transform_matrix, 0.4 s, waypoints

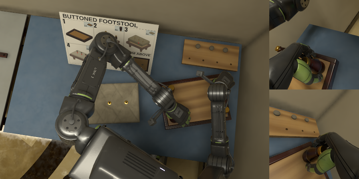R 547 -140 81, 0 0 -100, 98 -20 0, 53, tips 15 13 124, 21 81 126, 4 81 126, -12 81 122, -27 82 109. L 293 -66 82, -1 1 -100, -1 100 1, 53, tips 15 -13 124, 22 -80 125, 4 -80 126, -12 -81 122, -28 -82 109. Base. Camera 129 47 1236, 15 10 -98, 55 -83 0
right matrix: 0.201 0.980 -0.001 0.547 0.980 -0.201 -0.003 -0.140 -0.004 -0.001 -1.000 0.081; gripper: 0.053; thumb: 0.015 0.013 0.124; index: 0.021 0.081 0.126; middle: 0.004 0.081 0.126; ring: -0.012 0.081 0.122; little: -0.027 0.082 0.109
left matrix: -1.000 -0.006 -0.008 0.293 -0.006 1.000 0.012 -0.066 0.008 0.012 -1.000 0.082; gripper: 0.053; thumb: 0.015 -0.013 0.124; index: 0.022 -0.080 0.125; middle: 0.004 -0.080 0.126; ring: -0.012 -0.081 0.122; little: -0.028 -0.082 0.109
base: 0.000 0.000 0.000

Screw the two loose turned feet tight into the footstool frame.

right matrix: -0.513 0.858 -0.016 0.546 0.858 0.513 -0.006 -0.140 0.003 -0.017 -1.000 0.079; gripper: 0.042; thumb: 0.015 0.018 0.124; index: 0.021 0.076 0.126; middle: 0.004 0.075 0.126; ring: -0.012 0.076 0.122; little: -0.027 0.076 0.109
left matrix: -0.724 -0.690 -0.006 0.295 -0.690 0.724 0.008 -0.066 -0.001 0.010 -1.000 0.081; gripper: 0.042; thumb: 0.015 -0.018 0.124; index: 0.021 -0.075 0.125; middle: 0.004 -0.074 0.126; ring: -0.012 -0.076 0.122; little: -0.028 -0.075 0.109
